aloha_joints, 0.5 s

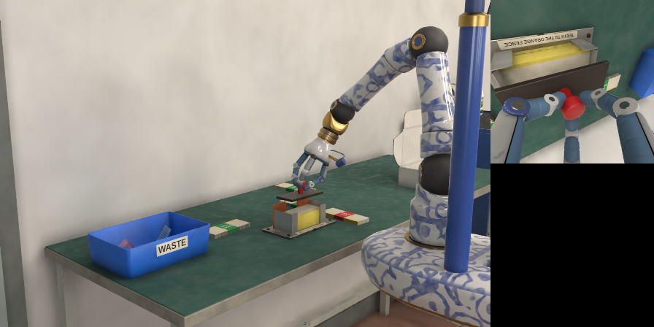R joints 53 18 45 120 25 37 -86, 494 14 955, 28 42 -87, 49 71 50, 19, tips 0 -17 145, 16 9 145, -16 8 146. Torso joints 491. Base. Camera -591 1356 1387, 68 -70 -21, -71 -70 -1
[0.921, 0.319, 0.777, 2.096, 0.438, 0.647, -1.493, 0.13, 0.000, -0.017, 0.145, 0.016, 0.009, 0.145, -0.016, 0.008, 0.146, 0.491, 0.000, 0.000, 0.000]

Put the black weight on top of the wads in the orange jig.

[0.909, 0.354, 0.771, 2.118, 0.432, 0.594, -1.505, 0.03, 0.000, 0.000, 0.135, -0.008, -0.002, 0.130, 0.010, -0.002, 0.130, 0.491, 0.000, 0.000, 0.000]
